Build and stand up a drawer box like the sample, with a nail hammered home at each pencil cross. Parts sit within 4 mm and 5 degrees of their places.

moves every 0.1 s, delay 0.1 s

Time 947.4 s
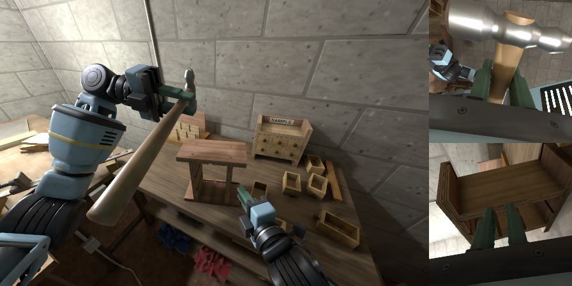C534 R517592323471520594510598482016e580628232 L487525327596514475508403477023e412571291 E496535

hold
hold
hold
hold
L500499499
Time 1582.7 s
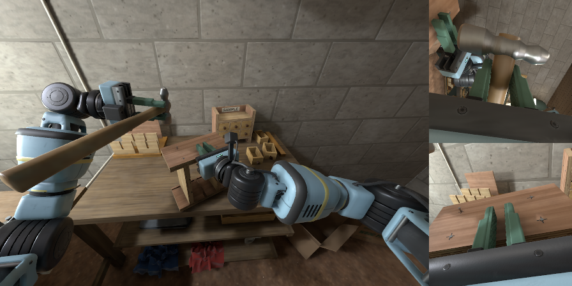C534 R485568351449510585586500552013e589572299 L463536343598516512517402496024e403582283 E496535

L484496508513488505500
L484496507513488505500
L484495507512488506500
L484494507512488506500
L483494507513488506500
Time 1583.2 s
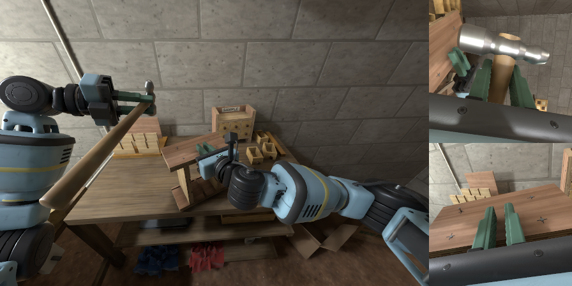C534 R485568351449510585586500552013e589572299 L454533346590520538531408477024e396583279 E496535

L483495507513488506500
L483494506512489506500
L483494506512489506500
L483494507513488506500
L483494507513488506500
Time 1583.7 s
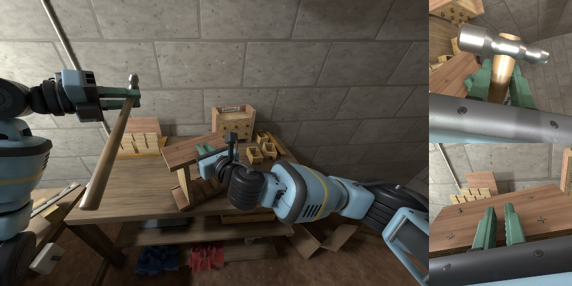C534 R485568351449510585586500552013e589572299 L445530349576518562548420465024e390584275 E496535

L483493506513488506500
L483493506513488505500
L483493506512488505500
L483493506512488506500
L482493506513488506500
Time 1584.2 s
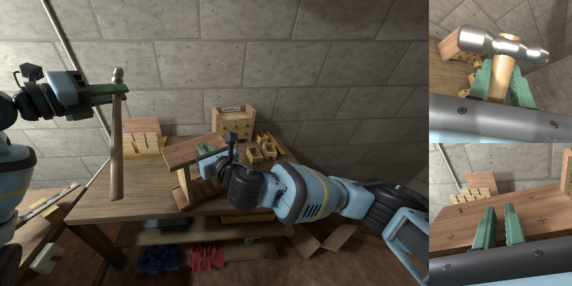C534 R485568351449510585586500552013e589572299 L435526352559508580565435459024e386587270 E496535

L482493505513488506500
L482492505512488506500e501507495
L483492505513488506500
L483492505513488506500
L483493505512488506500
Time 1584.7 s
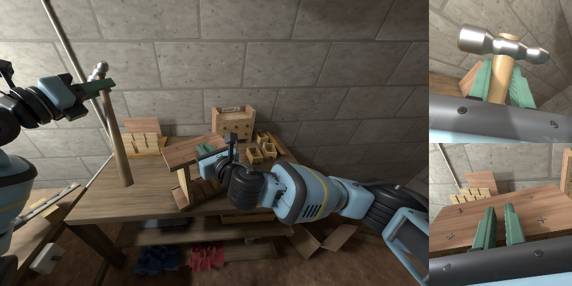C534 R485568351449510585586500552013e589572299 L426522354539493592580454462024e386591266 E496535

L482492505512489506500
L483492504513489506500
L482492504513488506500
L483492504513488505500e510512499
L483491504513488505500e506509498
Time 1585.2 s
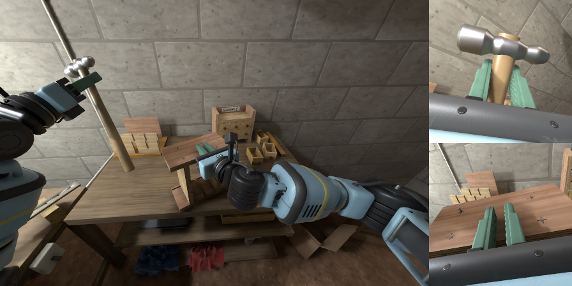C534 R485568351449510585586500552013e589572299 L416518355521473594592472472024e388596264 E496535

L483492504512488506500e501505495
L482491503513488506500e502505496
L482492502513488506500e503506497
L483493503512488506500e507507500
L484491502513488506500e512508503
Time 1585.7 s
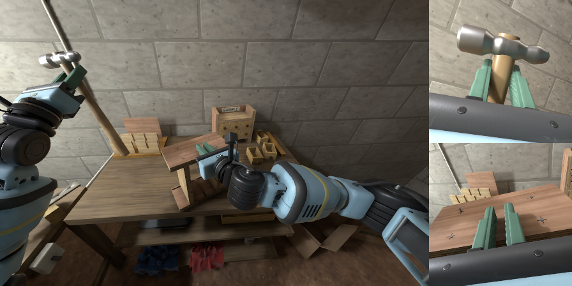C534 R485568351449510585586500552013e589572299 L407513356505452588599489489024e390599262 E496535

L484492502513488505500e514508504
L486493502511489505500e513506504
L487493502509491504500
L490495502508493503500
L493497502506495503500
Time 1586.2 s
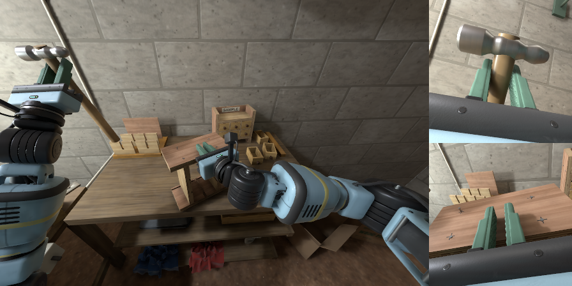C534 R485568351449510585586500551013e589572299 L400509356495435576600498505024e398603265 E496535

L496498502503497502500
L498498502
hold
hold
hold
hold
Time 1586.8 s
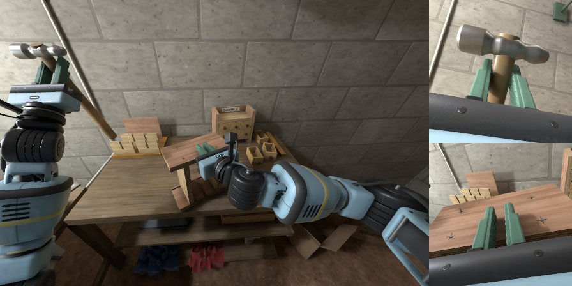C534 R485568351449510585586500552013e589572299 L399509356494433574600500508024e399603265 E496535

hold
L501500501
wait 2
L500500502
hold
L500501502500500500510
L500501502500500500504
L500501502
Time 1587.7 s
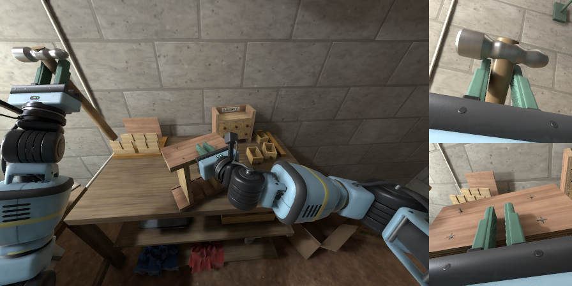C534 R485568351449510585586500552013e589572299 L399509356494433574600500508028e399604265 E496535

hold
hold
hold
L500500502496500500500
L500501504490500499500
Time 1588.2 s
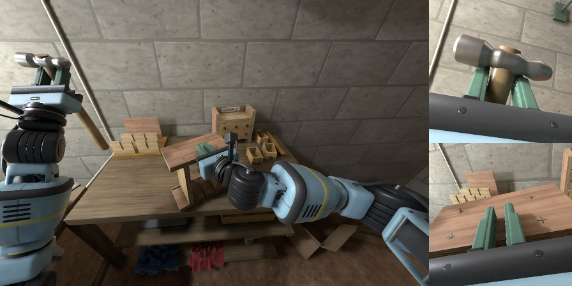C534 R485568351449510585586500552013e589572299 L399509356494435576600500508028e398603265 E496535

L500501504486500499500
L500503504484500499500
L500504504483500499500
L501503504483500499500
L501503504484500499500e481477502
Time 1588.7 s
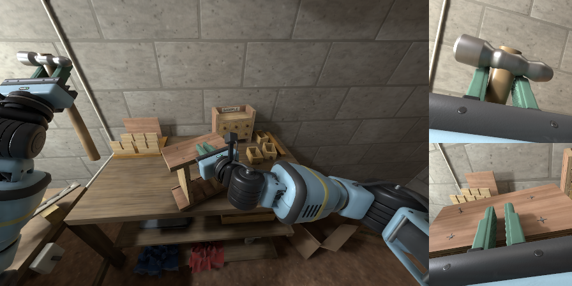C534 R485568351449510585586500552013e589572299 L399511357492459591600499509028e384593263 E496535

L500504503484501499500e484477503
L500504503483501499500e486477504
L500504502483500499500
L500504502484500500500
L501504503484501499500
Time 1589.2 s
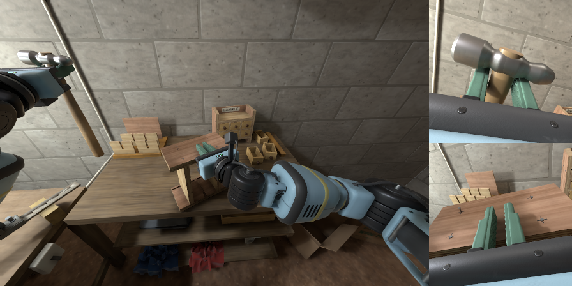C534 R485568351449510585586500551013e589572299 L399513358492489599600500508028e377581265 E496535

L500503502487500499500
hold
hold
hold
hold
